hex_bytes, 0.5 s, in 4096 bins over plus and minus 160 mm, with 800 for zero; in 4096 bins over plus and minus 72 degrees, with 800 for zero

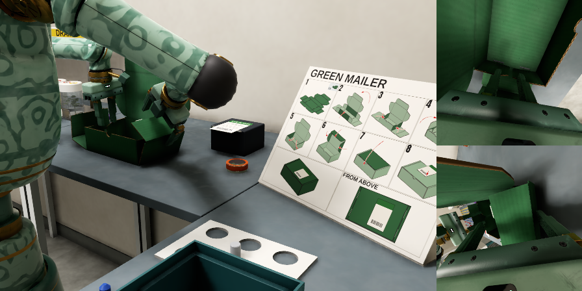R -167 295 1132, -41 69 59, 56 71 -44, 110. L -341 315 1262, 4 100 5, -62 6 -79, 35. Base. Camera 392, 0 30 95, 100 1 0

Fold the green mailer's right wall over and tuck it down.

8077FD8038047FE80279A800800800800800800A9F800800800
